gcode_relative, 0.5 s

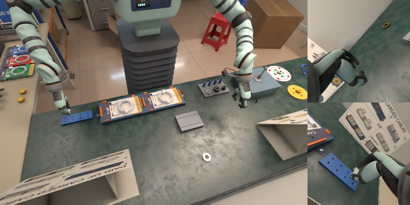R 320 -480 73, -1 0 -100, 100 -1 -1, 9, tips 14 24 104, 13 54 105, 5 37 54. L 516 303 107, 0 0 -100, -100 0 0, 12, tips 14 -22 91, 14 -57 92, 5 -37 62. Base. Camera 832 -222 723, -56 18 -81, 28 96 2

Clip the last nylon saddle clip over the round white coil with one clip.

T1 G91 G1 X-9.7 Y115.5 Z2.8 A0.0 B0.0 C0.0 S0.0
T1 M100 (thumb) -1.5 0.1 0.8
T2 G91 G1 X0.1 Y0.1 Z-0.3 A0.0 B0.0 C0.0 S12.5
